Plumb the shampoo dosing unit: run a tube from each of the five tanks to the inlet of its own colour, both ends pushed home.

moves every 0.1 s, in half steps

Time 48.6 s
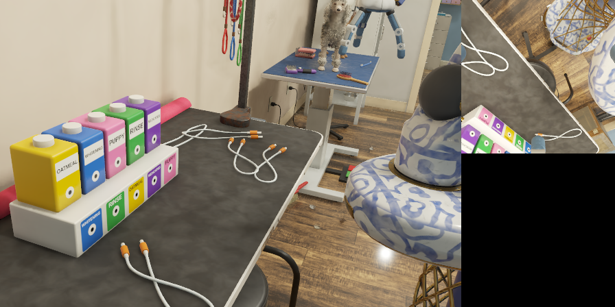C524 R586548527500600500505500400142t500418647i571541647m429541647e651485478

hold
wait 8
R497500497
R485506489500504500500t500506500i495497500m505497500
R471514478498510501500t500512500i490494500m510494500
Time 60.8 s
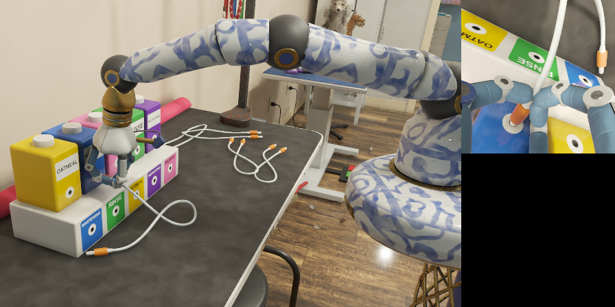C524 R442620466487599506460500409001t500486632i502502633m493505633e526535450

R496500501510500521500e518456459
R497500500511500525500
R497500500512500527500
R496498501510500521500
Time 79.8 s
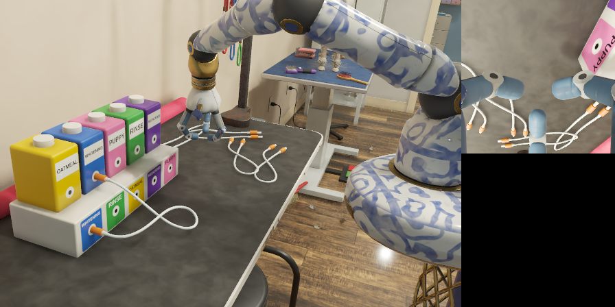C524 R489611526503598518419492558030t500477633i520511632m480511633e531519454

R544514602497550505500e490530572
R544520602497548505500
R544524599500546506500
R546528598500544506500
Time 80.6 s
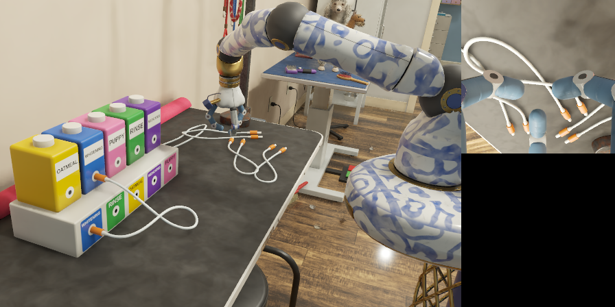C524 R506621564505599513469490594030t500477633i520511632m480511633e532532485

R507504515501508502500
hold
R500500500
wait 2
B500493500
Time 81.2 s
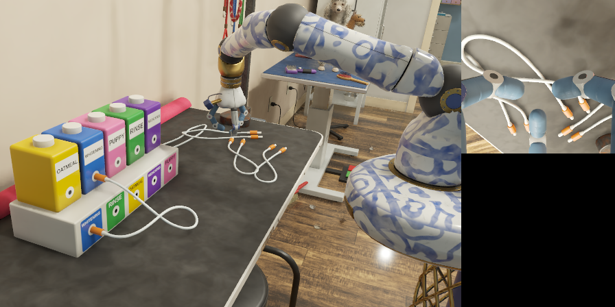C524 R507621565505599513471489595030t500477633i520511632m480511633e532533487

B499482500
B499470500
B498462499
B498458499
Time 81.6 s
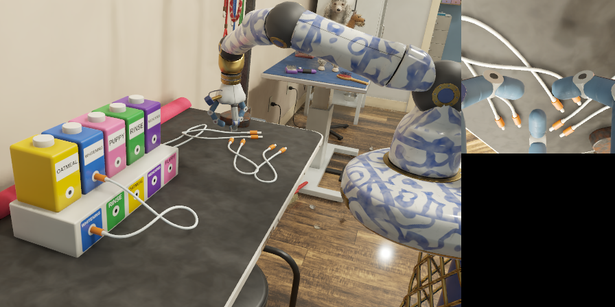C524 R507621577505599513471489595030t500477633i520511632m480511633e532533498

B498459500
B499465500
B499476500
B500488500
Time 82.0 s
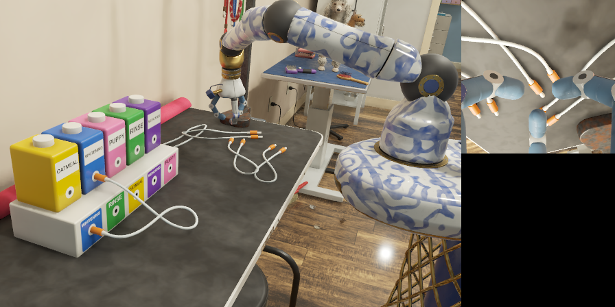C524 R507621592505599513471489595030t500477633i520511632m480511633e532533513

hold
R500498497
hold
hold
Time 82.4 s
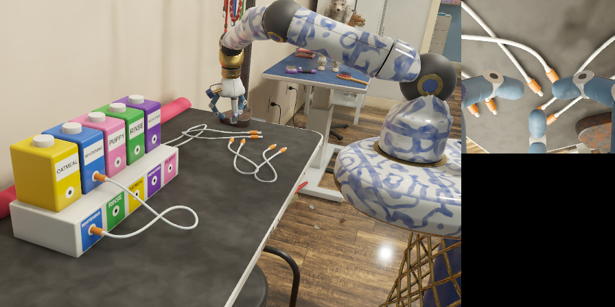C524 R507621592505599513471489595030t500477633i520511632m480511633e532533513

hold
hold
R500514500
R498528501
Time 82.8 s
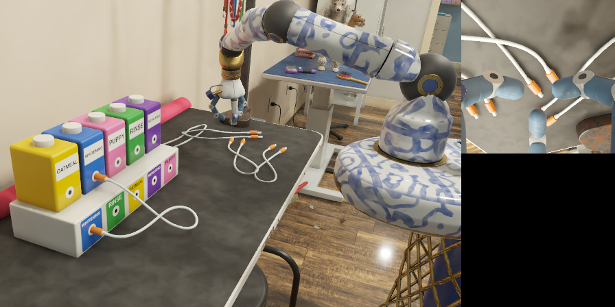C524 R507623592505599513471489595030t500477633i520511632m480511633e532533513

R498540504
R498546504
R500550503
R498546501
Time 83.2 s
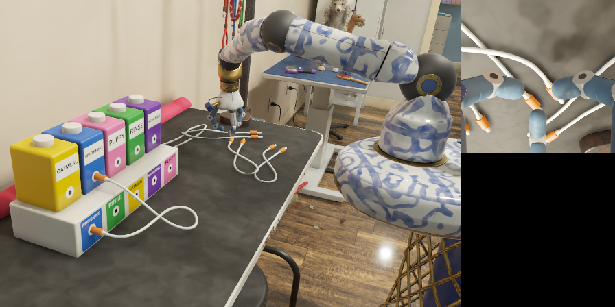C524 R506633593505599513471489595030t500477633i520511632m480511633e532539516

R498532501
R500520500
R498508501
hold
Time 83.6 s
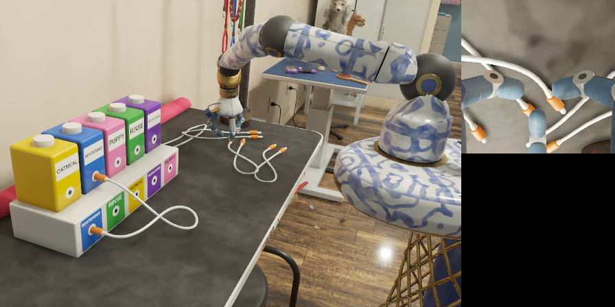C524 R506637593505599513471489595030t500477633i520511632m480511633e532542517

R500500500
hold
R501502502500498500500
R505510509
R510520518500496500500
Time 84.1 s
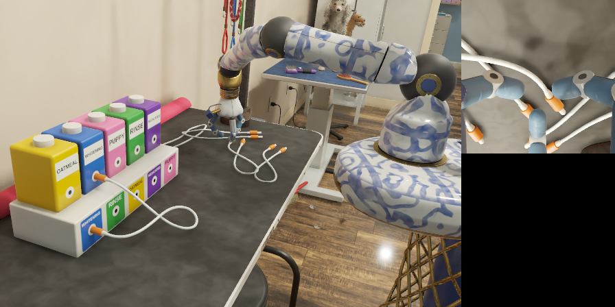C524 R507639595505599513470489595030t500477633i520511632m480511633e532543518

R511528522500494500500
R512532524501494502500
R507530518
R505524512500498500500
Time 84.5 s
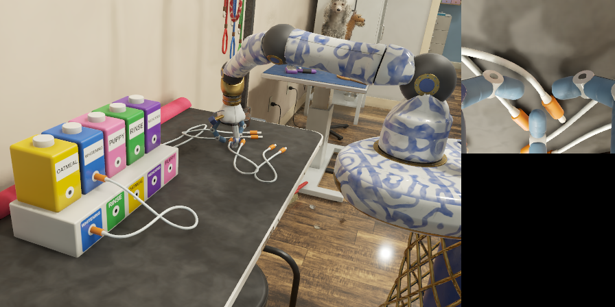C524 R509645599504599513467489594030t500477633i520511632m480511633e534547523

R502520506
R503518503
R500510503
hold
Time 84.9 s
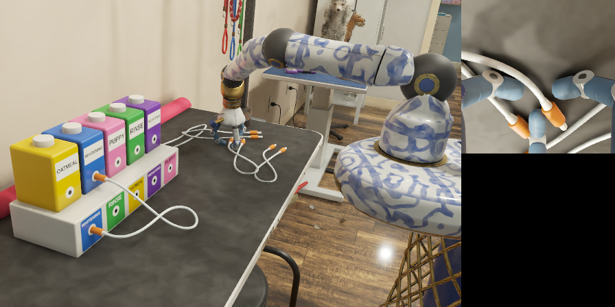C524 R509647599504599513466489593030t500477632i520511632m480511633e534550524

hold
Rt500505501i496498500m504498500
R501506502
Rt500505501i496498500m505498500
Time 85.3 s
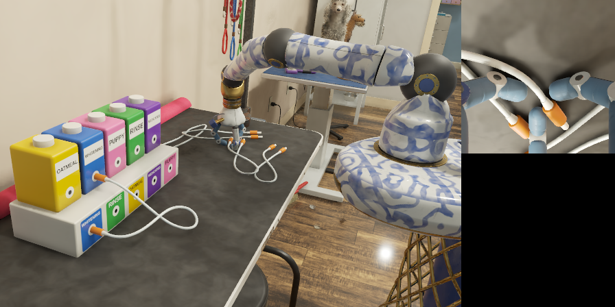C524 R509647599504599513466490593023t500481632i517510632m483510633e535550524

Rt500503501i496498500m505498500
Ri496498500m505498500
Rt500502501i496498500m504497500
Rt500503501i496497500m500499500
